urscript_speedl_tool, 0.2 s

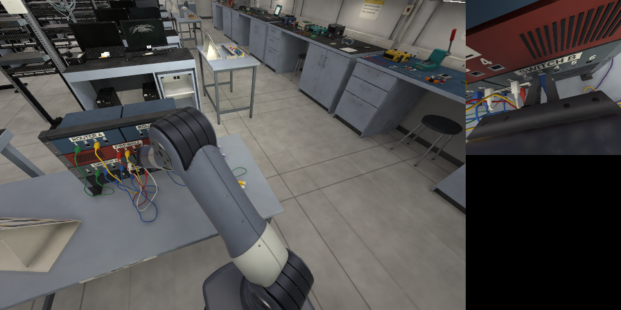R -335 590 568, -23 72 66, 94 0 33, 13. Base. Head -20 45. Camera 753, 0 71 71, 100 0 0

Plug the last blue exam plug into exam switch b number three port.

speedl(in_tool([0.013, -0.001, 0.012, 0.00, 0.00, 0.00]), a=5)
rq_move(254)
set_base([0.000, 0.000, 0.00])
set_head([0.00, 0.00])
